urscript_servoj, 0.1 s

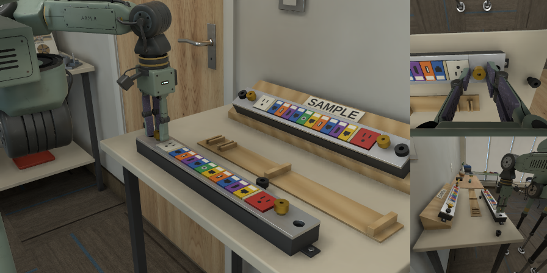R joints -86 109 67 140 -119 -89 -56, 502 43 66, 0 0 -100, 4 100 0, 32. Torso joints 612. Base. Camera 51 -738 438, 55 73 -40, 80 -61 -2
servoj([-1.4957, 1.9008, 1.1771, 2.4436, -2.0779, -1.5506, -0.9719])
rq_move(187)
set_torso([0.612])
set_base([0.000, 0.000, 0.0000])

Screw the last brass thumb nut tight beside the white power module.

servoj([-1.4987, 1.9088, 1.1817, 2.4457, -2.0768, -1.5415, -1.5188])
set_torso([0.613])
